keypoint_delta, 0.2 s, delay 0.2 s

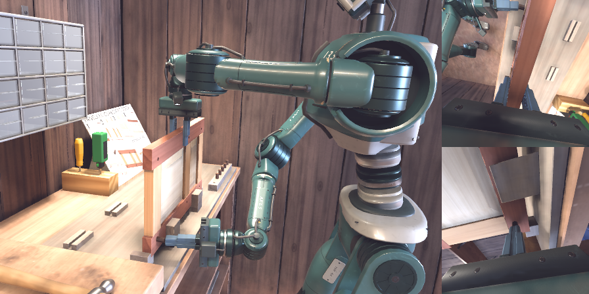R -103 451 823, -100 0 0, 0 100 0, 0. L -106 244 1020, -1 100 0, -98 -1 21, 24. Base. Camera 1279, 1 24 97, 100 -5 0

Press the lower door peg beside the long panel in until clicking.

R509498498500472501501532501 L499501500523500495477499505 B501500500
